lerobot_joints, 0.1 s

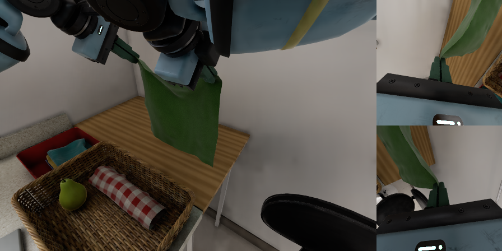R joints 150 -2 -94 85 82 -104 14, 496 30 1286, 70 -32 -64, 59 -26 77, 2. L joints 124 51 -68 100 82 -75 -64, 587 233 1291, 70 -32 -64, -58 27 -77, 2. Torso joints 458. Base. Head 10 35. Camera 168 15 1392, 81 14 -57, 17 -99 0
{"right_j1.pos": 149.9, "right_j2.pos": -2.5, "right_j3.pos": -94.2, "right_j4.pos": 84.5, "right_j5.pos": 82.0, "right_j6.pos": -104.2, "right_j7.pos": 13.6, "right_grip.pos": 2, "left_j1.pos": 123.5, "left_j2.pos": 51.4, "left_j3.pos": -67.6, "left_j4.pos": 99.8, "left_j5.pos": 82.4, "left_j6.pos": -75.2, "left_j7.pos": -63.8, "left_grip.pos": 2, "t1.pos": 458.5, "forward.pos": 0.0, "left.pos": 0.0, "turn_left.pos": 0.0, "pan.pos": 9.9, "tilt.pos": 35.0}

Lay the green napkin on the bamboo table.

{"right_j1.pos": 149.2, "right_j2.pos": -2.5, "right_j3.pos": -94.6, "right_j4.pos": 85.1, "right_j5.pos": 81.6, "right_j6.pos": -104.0, "right_j7.pos": 14.2, "right_grip.pos": 0, "left_j1.pos": 122.7, "left_j2.pos": 51.7, "left_j3.pos": -67.8, "left_j4.pos": 100.2, "left_j5.pos": 81.9, "left_j6.pos": -74.4, "left_j7.pos": -63.8, "left_grip.pos": 0, "t1.pos": 458.5, "forward.pos": 0.0, "left.pos": 0.0, "turn_left.pos": 0.0, "pan.pos": 9.8, "tilt.pos": 34.8}
